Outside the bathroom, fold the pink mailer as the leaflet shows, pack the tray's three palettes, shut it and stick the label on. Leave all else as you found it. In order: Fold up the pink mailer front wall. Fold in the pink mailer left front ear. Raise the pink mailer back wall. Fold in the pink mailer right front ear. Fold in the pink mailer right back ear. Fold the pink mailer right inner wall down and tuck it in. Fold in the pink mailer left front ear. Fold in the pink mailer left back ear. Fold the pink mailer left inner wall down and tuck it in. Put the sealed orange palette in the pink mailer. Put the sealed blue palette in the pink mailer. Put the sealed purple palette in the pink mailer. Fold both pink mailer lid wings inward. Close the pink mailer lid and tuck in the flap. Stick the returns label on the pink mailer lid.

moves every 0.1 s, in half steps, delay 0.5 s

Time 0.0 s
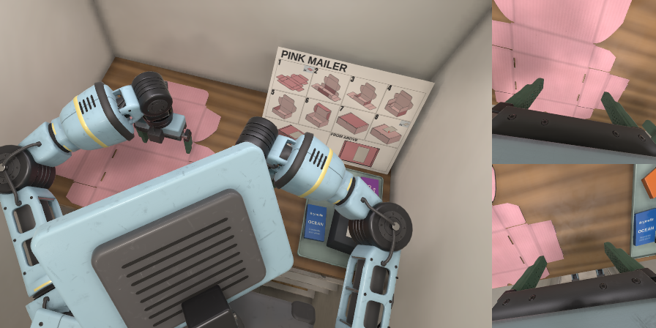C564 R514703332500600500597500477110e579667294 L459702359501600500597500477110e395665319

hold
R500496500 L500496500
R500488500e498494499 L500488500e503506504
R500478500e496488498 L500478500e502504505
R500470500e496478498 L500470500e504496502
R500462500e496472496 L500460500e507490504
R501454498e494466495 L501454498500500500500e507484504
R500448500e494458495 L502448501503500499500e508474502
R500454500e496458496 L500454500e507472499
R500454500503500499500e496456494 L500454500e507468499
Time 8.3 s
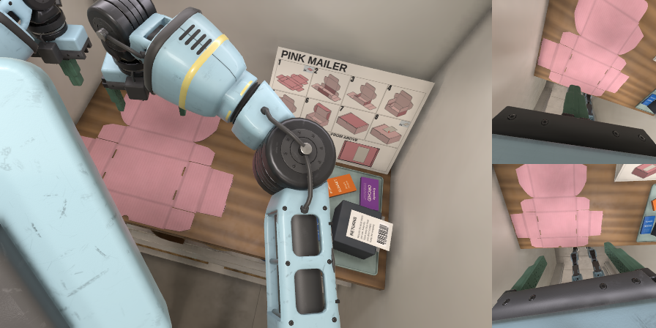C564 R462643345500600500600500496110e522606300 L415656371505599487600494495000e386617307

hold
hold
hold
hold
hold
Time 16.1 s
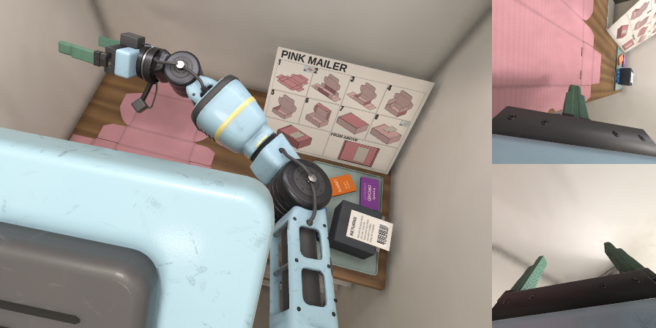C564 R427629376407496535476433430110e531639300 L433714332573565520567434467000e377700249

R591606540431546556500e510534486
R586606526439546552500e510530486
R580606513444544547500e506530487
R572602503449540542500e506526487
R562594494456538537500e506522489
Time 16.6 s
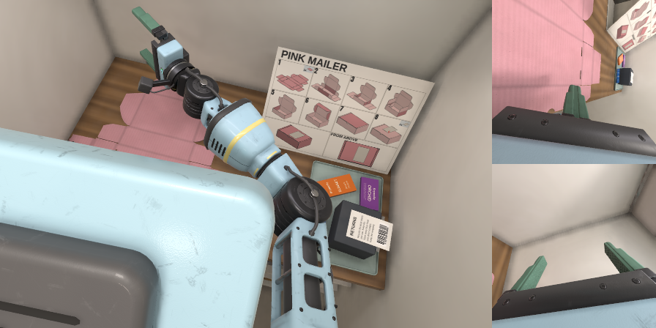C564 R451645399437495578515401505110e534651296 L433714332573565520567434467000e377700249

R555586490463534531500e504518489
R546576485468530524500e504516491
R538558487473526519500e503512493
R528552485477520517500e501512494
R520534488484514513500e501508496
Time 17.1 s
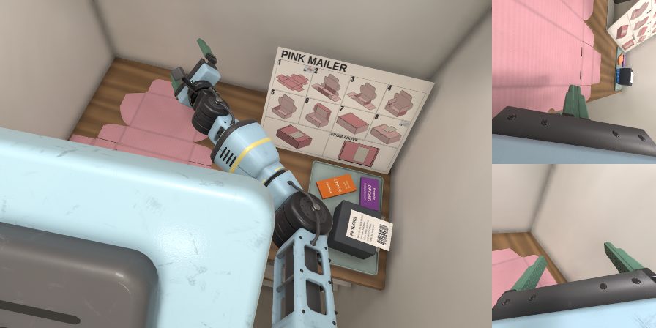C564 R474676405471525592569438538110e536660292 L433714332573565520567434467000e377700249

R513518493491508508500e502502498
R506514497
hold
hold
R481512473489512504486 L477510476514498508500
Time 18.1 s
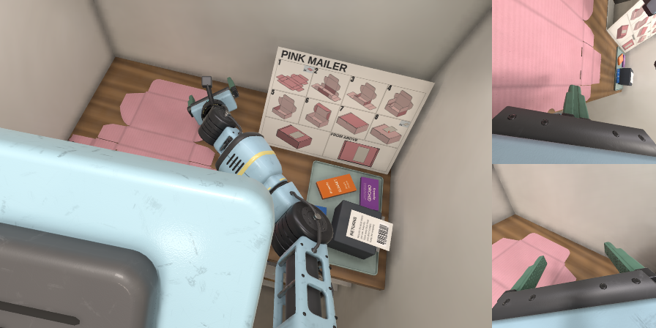C564 R486695401487546588589467531110e537664289 L433714332573565519567434467000e377700249

R456530439474526511500 L448520441534492518500e489478378
R456528439474526511500 L451516444532494516500e491472388
R456530437474526511500 L469510465518496511500e493478432
R456532437474526511500 L490506490507498503500e499492476
R454528439474526511500 L500500502
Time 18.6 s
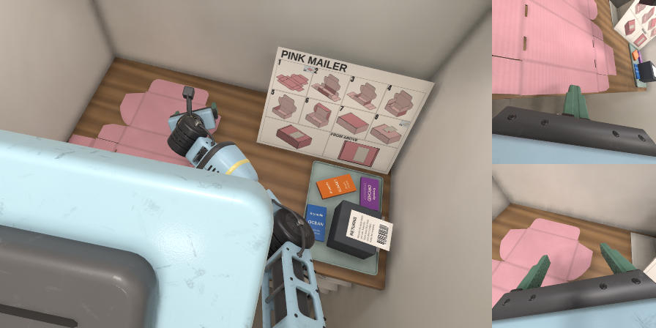C564 R474704384501566575597482514096e526670287 L419720316561566545579458454000e366700215

R453534436472526511500
R453528434474526511500
R454526438475524509500
R472518460485514505500
hold
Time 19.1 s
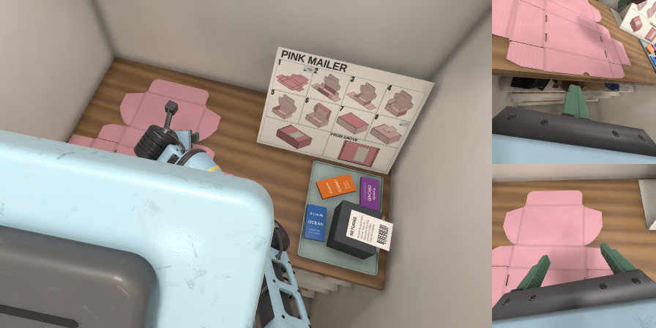C564 R462711367509582556600494493096e513672285 L411723306553562558583475451000e365696199

hold
hold
hold
R498500500
R501524504 L500504502
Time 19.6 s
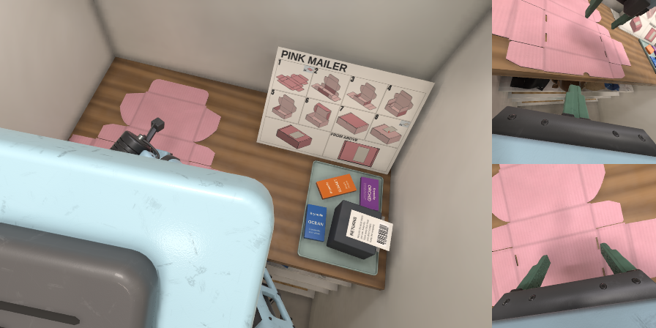C564 R452718353511592537597498475096e504674282 L411723306553562558583475451000e365696199

R505566513 L502510502
R507584515 L502516502
R503566507500502502500 L503518504500500502500
R500536500 L503516504
R502524498 L503518504
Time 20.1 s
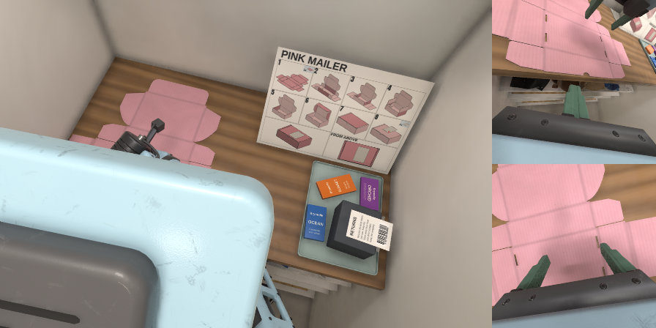C564 R452719354511592537597498476096e504674282 L411724307553562558583475451000e365696199

R502522489 L503520504
R499522476493500497500 L503516506
R497522462491500498500 L503516506
R497522454491498498500 L503514504
R499522451489498498500e514520487 L503514504500502500500
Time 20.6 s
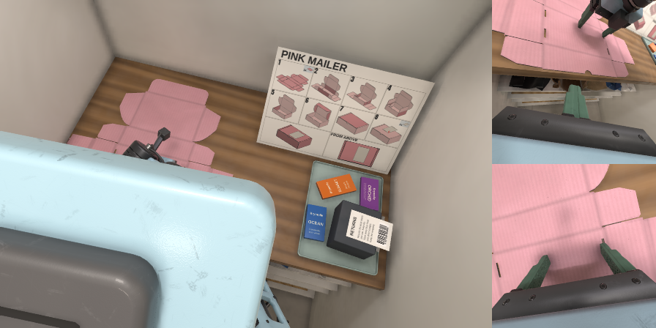C564 R453731356510592538597500475096e501674280 L412728307552562558584475451000e366696200

R499520453489500498500 L503514506
R501522461 L503514506
R502524477 L503516504
R503524485 L503512504
hold
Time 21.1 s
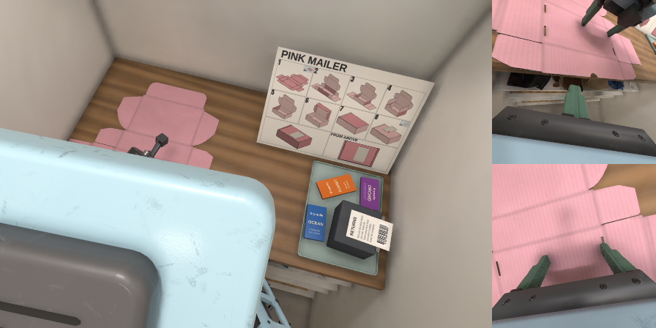C564 R452731350509592537597500475096e503678278 L413732307553562558583475451000e367697200

hold
L498498500
hold
L507510513
L521532537
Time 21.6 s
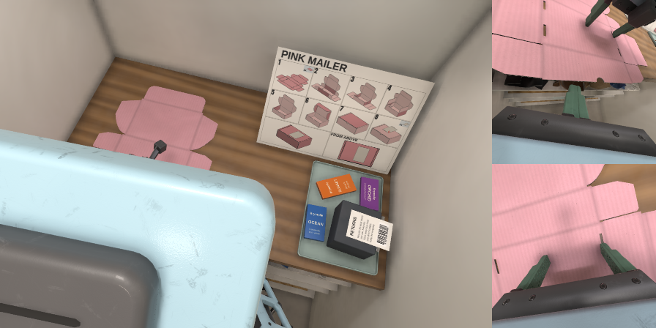C564 R451731346509593536597500475096e505680276 L413736308553562557583475450000e368698201

L523524536502498502500
L511486514
L501456496
L498446498e502500498
L500444512
L505446526
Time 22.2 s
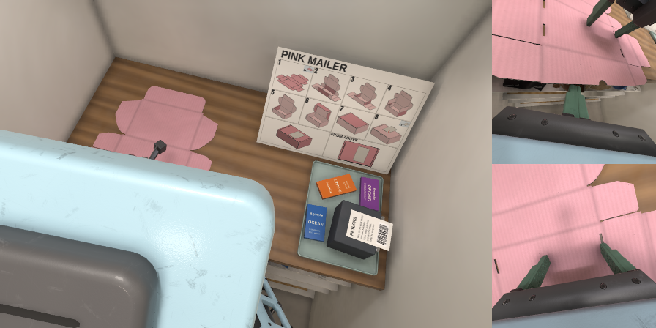C564 R451731346509593536597500475096e505680276 L415739311553562557583475450000e369699205

L507452535
L510460543
L512470551
L513482557
L512494555
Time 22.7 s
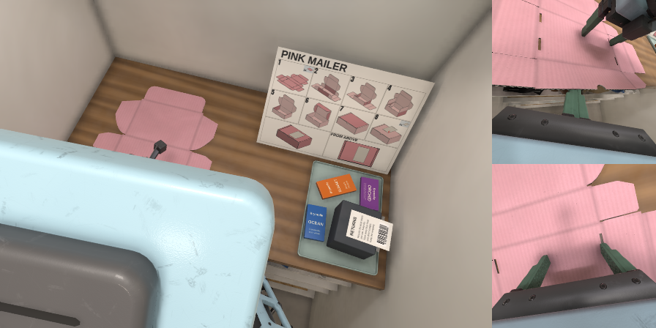C564 R451731346509593536597500475096e505680276 L417731313552563558584476451000e371700206

L512506553
L512506555494500501500
L516498564484500503500
L516502562478500504500e525496591
L510526545479500506500
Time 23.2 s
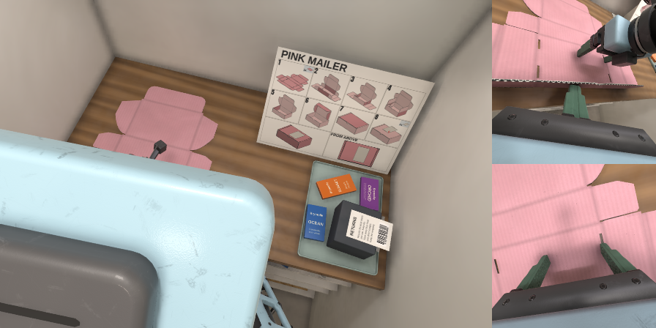C564 R451731346509593536597500475096e505680276 L419722324552563558584476451000e373703218

R504524491493498497500 L507544527485500505500
L505556517488500502500
L504558511488500502500
L504556509
hold
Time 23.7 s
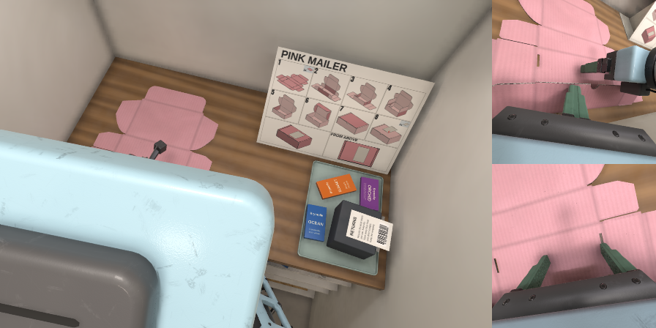C564 R451731346509593536597500474096e505680276 L423723339550571550584472454000e378703240

hold
L503546504
hold
L499518496
L498488490
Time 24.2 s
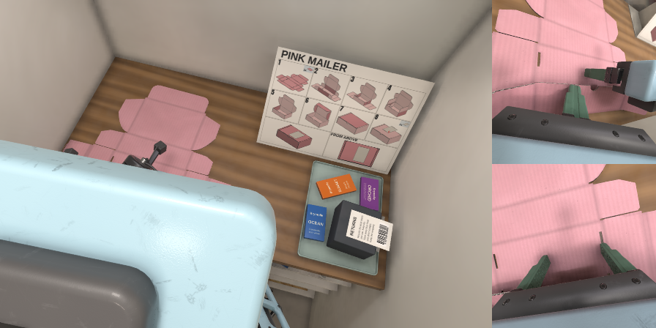C564 R451731345509593536597500475096e505680276 L423725341550573546584470455000e378702243

L495458474
L489436451
L475434462497496505540
L455444498491492516540
L449460542486490521540e491478573
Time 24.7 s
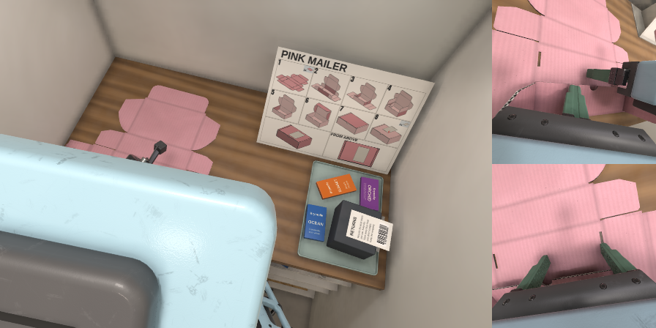C564 R451731345509593535597500475096e505680276 L423727342549574546585471456000e379702243

L455484574482490522540
L463500586481492520540
L464504590482492522536
L470512591481492520500
L483524591483494517500
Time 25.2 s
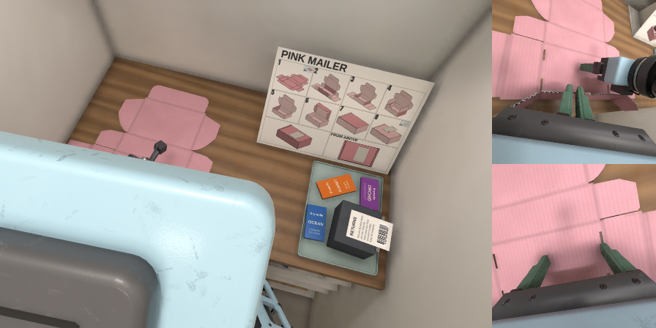C564 R451731345509593535597500475096e505680276 L416711336541580544589476461022e373700248

L494536585483496517500
L499540580485496517500
L499546571486498515500
L501562557490498510500
L501568538493498507500
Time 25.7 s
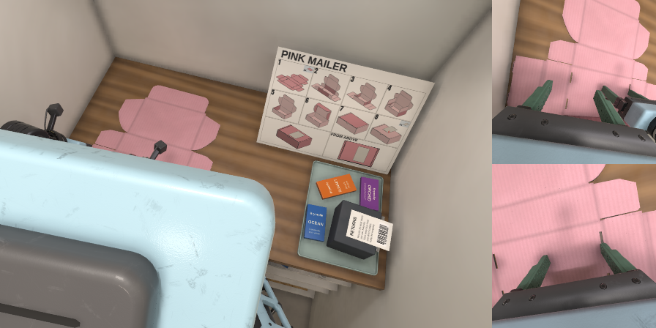C564 R451731345509593535597500475096e505680276 L407711359523592532595486471080e377687275

L501546518
L501518506
hold
hold
hold
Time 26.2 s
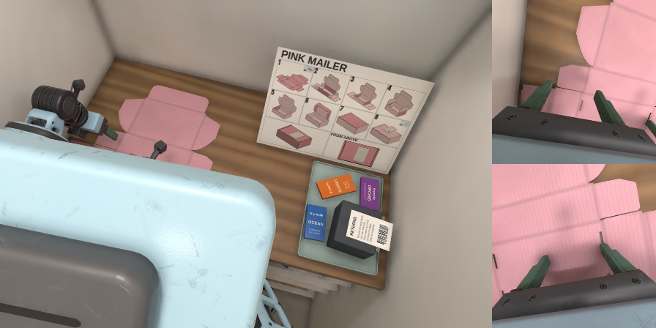C564 R451731345509593535597500475096e505680276 L406723377511598519597495475080e388672291

hold
L500506502
L500508502
hold
hold
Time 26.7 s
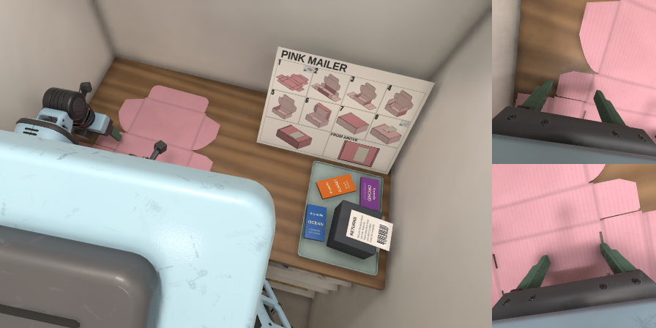C564 R451731345509593535597500475096e505680276 L407726378509598519597496475080e389672292

hold
L504526509500504500500
L508546519500506500500
L509536515
L505512505500502500500
L510510498
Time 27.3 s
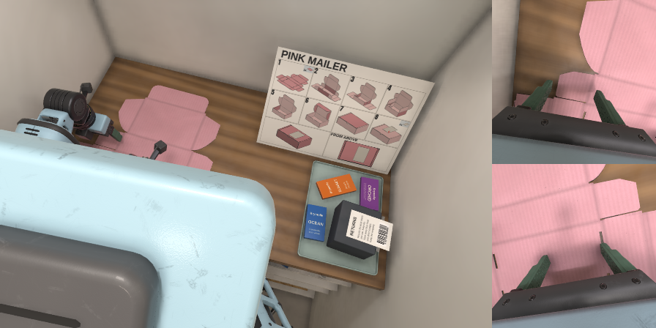C564 R451731345509593535597500475096e505680276 L407727379509598519597496475080e390672292

L518508497
L518508497
L512506498
L508502499
L506498499
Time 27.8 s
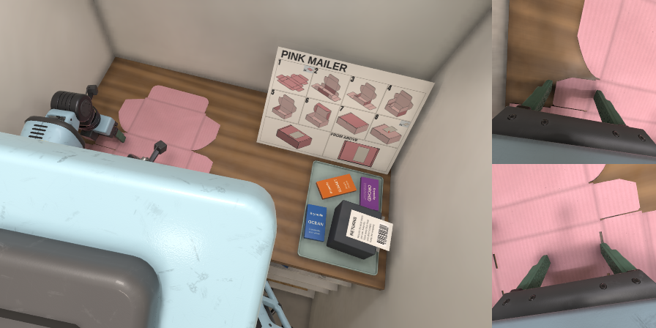C564 R451731345509593535597500475096e505680276 L408732381509598519596497473080e393668295

L506492499
L508486499
L510478498
L512474498
L518470497
